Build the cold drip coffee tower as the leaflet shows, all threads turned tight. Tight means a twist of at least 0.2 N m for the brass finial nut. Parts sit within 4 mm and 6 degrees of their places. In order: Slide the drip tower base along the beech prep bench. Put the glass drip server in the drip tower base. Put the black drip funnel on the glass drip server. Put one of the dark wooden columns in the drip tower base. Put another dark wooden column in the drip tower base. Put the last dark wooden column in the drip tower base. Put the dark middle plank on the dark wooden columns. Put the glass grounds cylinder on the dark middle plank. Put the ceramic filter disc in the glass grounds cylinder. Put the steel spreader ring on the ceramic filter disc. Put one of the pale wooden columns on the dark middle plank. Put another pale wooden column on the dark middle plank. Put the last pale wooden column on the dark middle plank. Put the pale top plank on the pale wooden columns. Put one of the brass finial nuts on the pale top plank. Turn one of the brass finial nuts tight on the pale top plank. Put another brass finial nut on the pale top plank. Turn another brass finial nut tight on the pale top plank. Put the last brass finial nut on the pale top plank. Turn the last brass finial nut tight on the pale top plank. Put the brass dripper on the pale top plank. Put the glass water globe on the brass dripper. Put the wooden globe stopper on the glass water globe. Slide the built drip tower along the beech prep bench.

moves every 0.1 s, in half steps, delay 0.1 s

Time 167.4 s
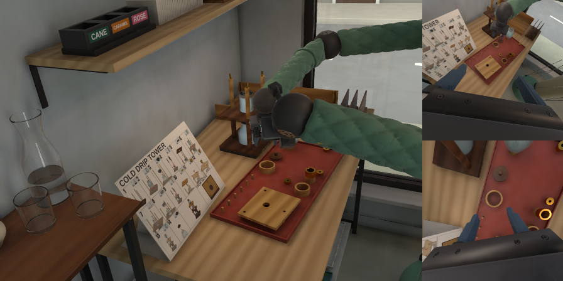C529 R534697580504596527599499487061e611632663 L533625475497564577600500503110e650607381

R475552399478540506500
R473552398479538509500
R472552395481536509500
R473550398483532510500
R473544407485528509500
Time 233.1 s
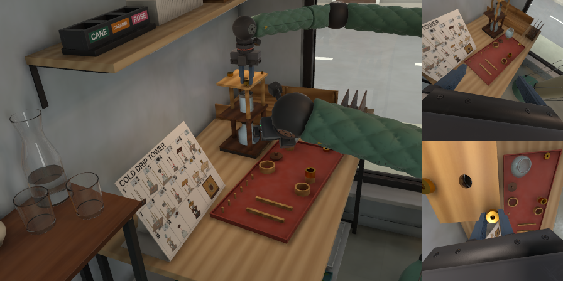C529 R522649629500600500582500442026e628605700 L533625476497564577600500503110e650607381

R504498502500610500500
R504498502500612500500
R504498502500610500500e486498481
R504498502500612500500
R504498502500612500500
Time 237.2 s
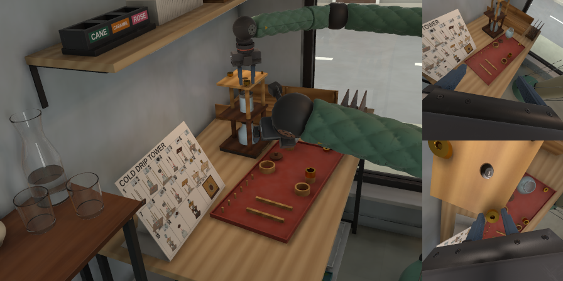C529 R522649629500600500594500534037e628606700 L533625476497564577600500503110e650607381

R504496502500386500500
R504496502498384499500
R504496502498386499500
R501498503500384500500
R502498501500388500500
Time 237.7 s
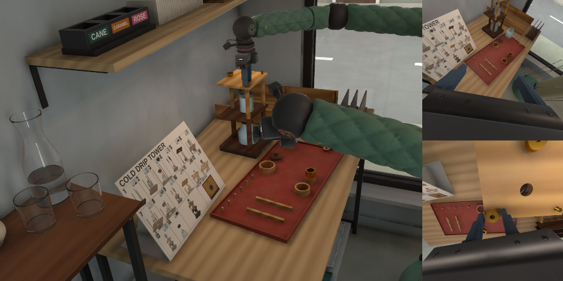C529 R522649629500600499528501596037e628606700 L533625475497564577600500503110e650607381

R504498502500392500474
R504496502500430500500
hold
R504496502500496500500
hold
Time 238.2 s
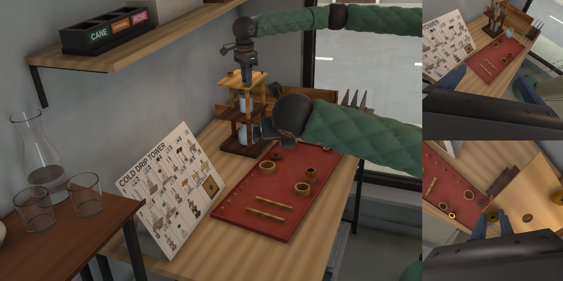C529 R522649629501600500458501591026e628606700 L533625476497564577600500503110e650607381

hold
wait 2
R504496502500546500500
R504498502500592500500
R504498502500614500500e491500485
R504498502500614500500
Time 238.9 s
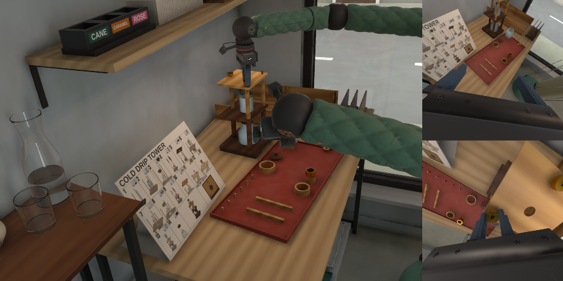C529 R522649629500600500489500599025e628606700 L533625476497564577600500503110e650607381

R504498502500616500500
R504498502500618500500
R504498502500614500500
R504498502500616500500
R504498502500616500500
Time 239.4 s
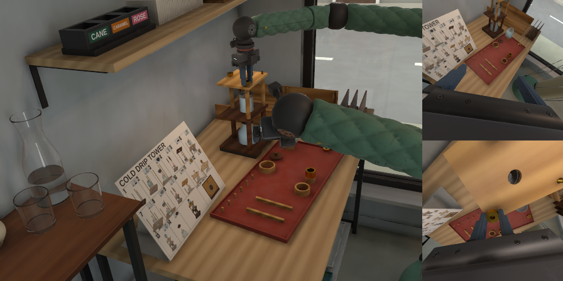C529 R522649629500600499586501551025e628606700 L533625476497564577600500503110e650608381

R504498502500614500500
R504498502500614500500
R504498502500616500500
R504498502500614500500
R504498502500614500500
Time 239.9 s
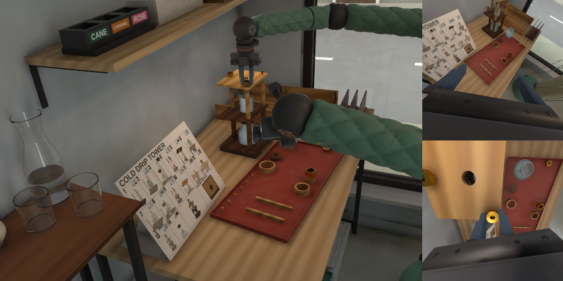C529 R522649629499600500588501452025e628606700 L533625475497564577600500503110e650608381

R504498502500616500500
R504498502500616500500e486500481
R506498502500614500500
R506498502500616500500
R506498502498616499500
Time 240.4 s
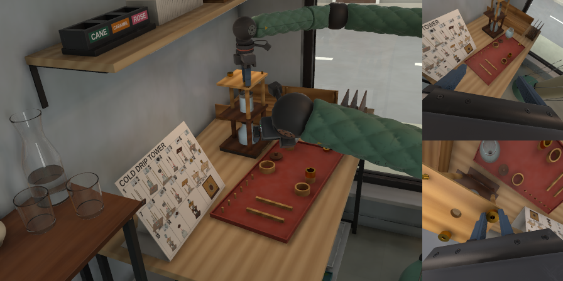C529 R522649629499600501513501401025e628605700 L533625476497564577600500503110e650608381

R504498502498616499500
R504498502500616500500
R504498502500614500500
R504498502498616499500
R504498502500614500500e486502481
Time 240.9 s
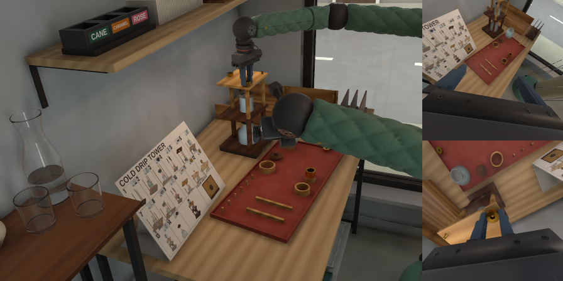C529 R522649629500600501415500447025e628606700 L533625476497564577600500503110e650608381

R504498502500616500500
R504498502500614500500
R504498502500616500500
R504498502500608500512
R504498502500572500500
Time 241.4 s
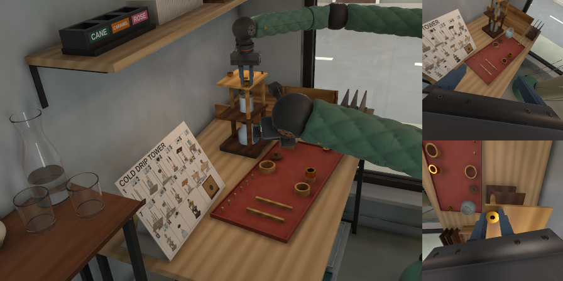C529 R522649629500600500407500536025e628606700 L533625476497564577600500503110e650608381

hold
hold
hold
hold
R504496502500456500500
R504496502500410500500
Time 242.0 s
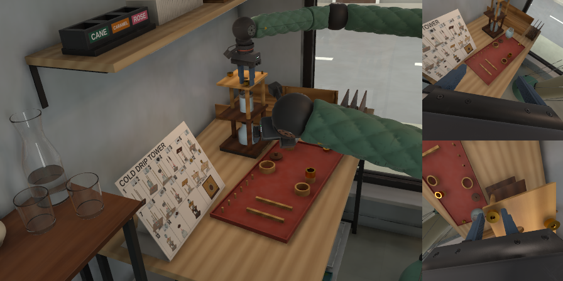C529 R522649629501600500421500562037e628606700 L533625475497564577600500503110e650608381

R504496502500388500500
R504498502498386499500
R504498502498386499500
R503498503499386502500e487498484
R501496503499388502500
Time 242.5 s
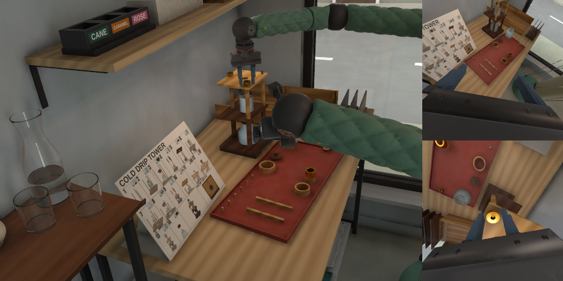C529 R522650629501600500406501467037e628606700 L533625475497564577600500503110e650608381

R504494502500388500500
R504496502500386500500
R504498502500390500500
R503498503500388500500
R502496501499386502500
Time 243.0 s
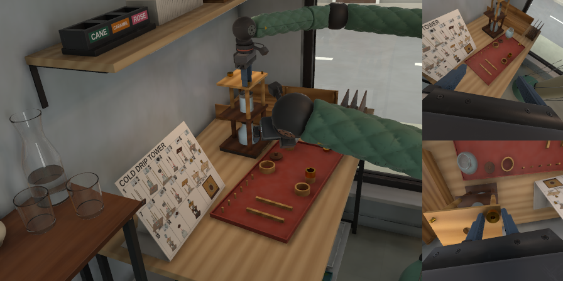C529 R522649629501600501468501405037e628605700 L533625475497564577600500503110e650609381

R502498501499386502500
R504498502500388500500
R504498502500386500500
R504496502500388500500
R504498502500386500500
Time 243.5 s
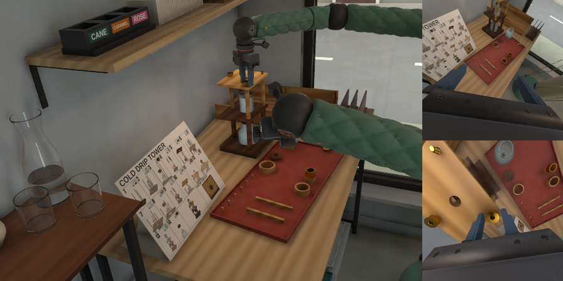C529 R522649629499600501572501431037e628606700 L533625476497564577600500503110e650609381

R504496502500388500500e489498485
R504498502500388500500
R503496503500386500500
R504498502500388500500
R502496501500390500500
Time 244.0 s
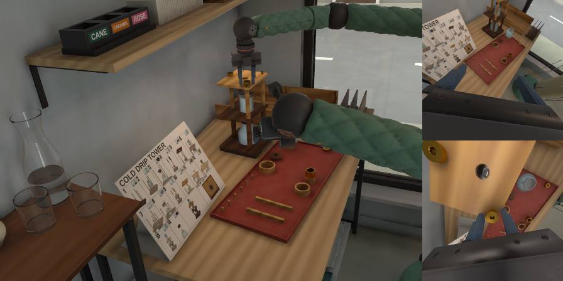C529 R522649629499600500597501525037e629606700 L533625475497564577600500503110e650608381

R502498501500386500500
R504498502500386500500
R504498502500388500500
R504496502500388500500
R504496502500388500500
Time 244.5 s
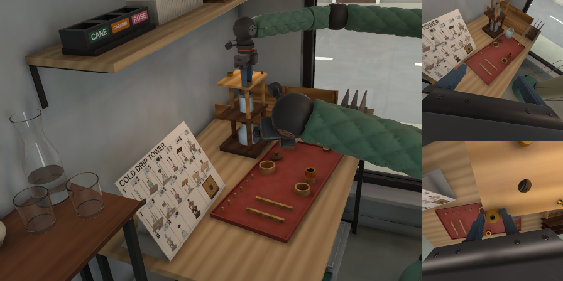C529 R522649629499600500539501592037e629606700 L533625475497564577600500503110e650608381

R503496503500384500500
R503498503500406500473
R504496502500450500500
hold
R502496501
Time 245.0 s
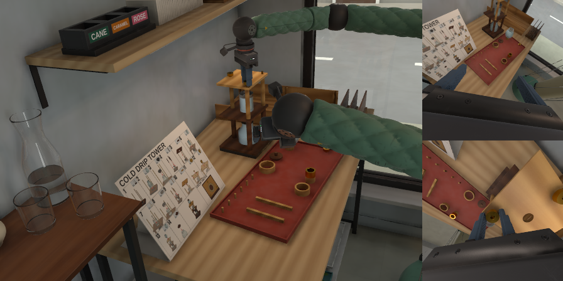C529 R522649629500600499459501591026e628607700 L533625476497564577600500503110e650608381

hold
R502496501500500500500
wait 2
R502496501500546500500e486498481
R502496501500592500500 Le484500508
R502496501500614500500
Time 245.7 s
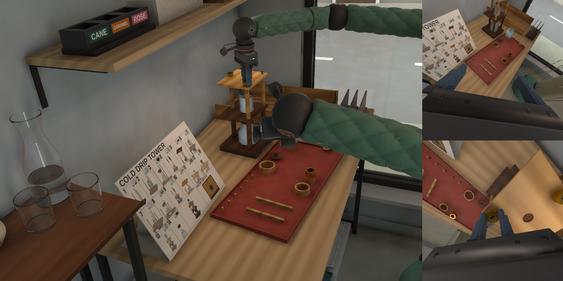C529 R522649629500600499479501598025e628605700 L533625476497564577600500503110e650609381

R502496501500612500500
R503496503500612500500
R503496503500612500500
R503496503500614500500
R503496503500614500500
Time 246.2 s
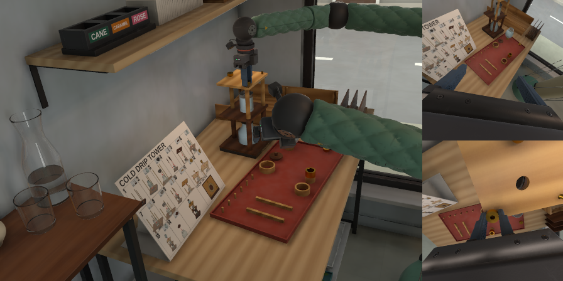C529 R522650629500600499571501570025e629605700 L533625475497564577600500503110e650608381

R503496503500614500500
R503496503500612500500
R503496503500612500500
R503496503500612500500
R503496503500614500500
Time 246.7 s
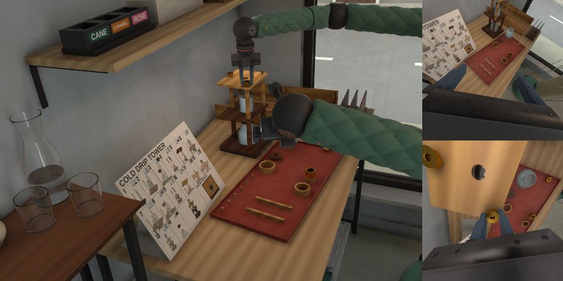C529 R522650629499600500597501476025e628606700 L533625475497564577600500503110e650608381

R505496504500614500500
R506496502500614500500
R506496502500612500500
R506496502500612500500
R506496502500614500500
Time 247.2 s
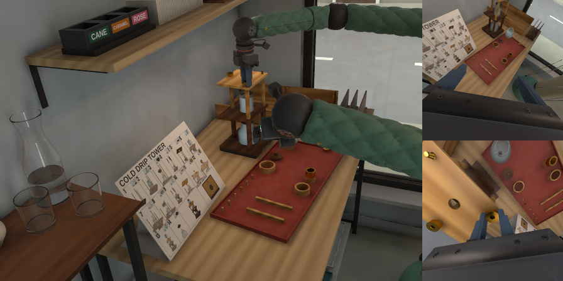C529 R522650629500600501530501405025e628606700 L533625476497564577600500503110e650608381

R506496502500612500500
R506496502500612500500e486500481
R506496502500614500500
R506496500500612500500
R506496500500612500500
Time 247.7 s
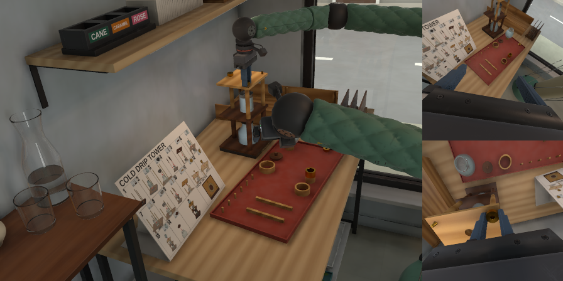C529 R522650630500600501435501424025e628606700 L533625476497564577600500503110e650607381

R506496500500614500500
R504496500500610500500
R504496500500612500500
R504496500499614502500
R504496500499612502500e489502485 Le480502511
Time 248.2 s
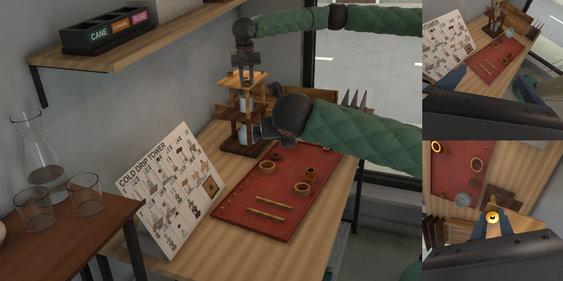C529 R522650630501600500400501506025e628606700 L533625476497564577600500503110e650607381

R504496500500592500512
R504496502500550500500
hold
R504496502500502500500
hold
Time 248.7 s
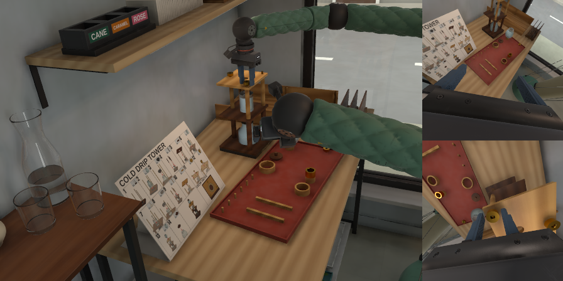C529 R522649629501600500423500564037e628606700 L533625475497564577600500503110e650607381

hold
hold
hold
R502498501499454502500
R504498502499408502500
R504498502500386500500
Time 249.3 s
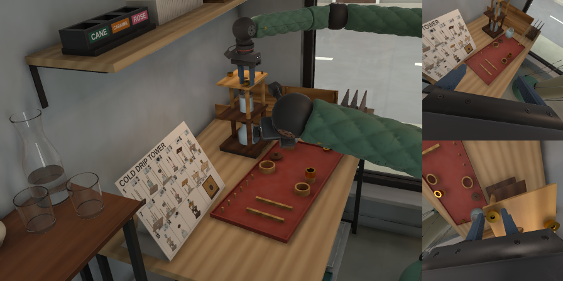C529 R522650629500600500411500546037e628606700 L533625476497564577600500503110e650607381

R504496502500384500500
R502496501500382500500
R503496503500384500500
R504496502500386500500
R504496502500384500500
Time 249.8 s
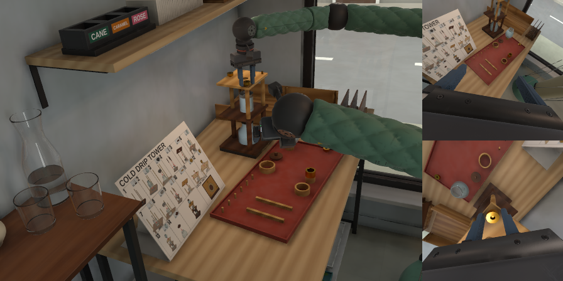C529 R522650630501600500415501447037e628606700 L533625475497564577600500503110e650607381

R504498502500384500500
R503498503500386500500
R501498503500386500500
R502496501500386500500e491498485
R504496502498384499500
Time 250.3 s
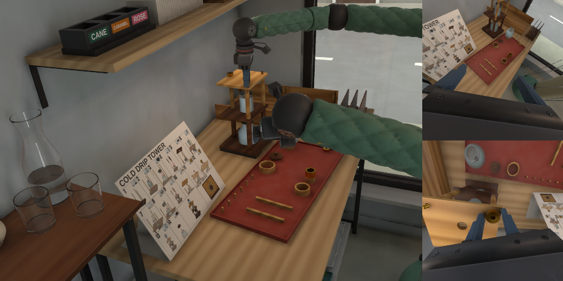C529 R522650629500600501504501400037e628606700 L533625476497564577600500503110e650607381

R504496502498386499500
R504500502499384502500
R502496501499384502500
R503496503500384500500
R504496502500386500500
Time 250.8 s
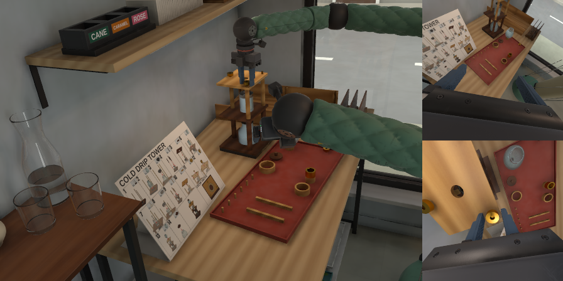C529 R522650629500600500588501453037e628606700 L533625476497564577600500503110e650607381

R504498502500386500500
R504496502500386500500
R504496502500386500500
R504496502500384500500
R502498501500384500500
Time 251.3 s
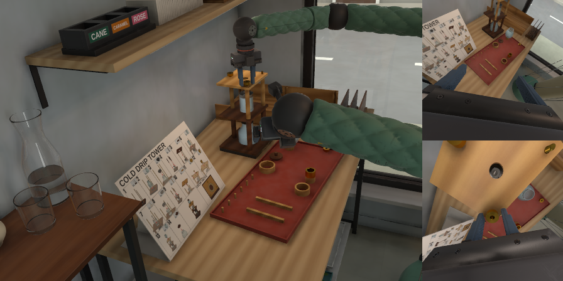C529 R522650629500600500586500552037e628606700 L533625475497564577600500503110e650607381

R502498501500384500500
R504496502500386500500
R503496503500386500500
R503496503500384500500
R504498502500392500473
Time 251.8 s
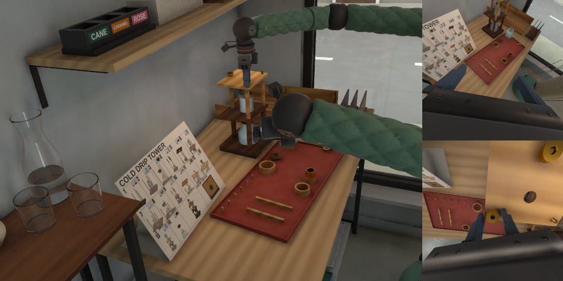C529 R522650629500600500509500600037e628606700 L533625475497564577600500503110e650607381

R504498502500430500500
R504498502500472500500
hold
hold
hold
R502496501500546500500
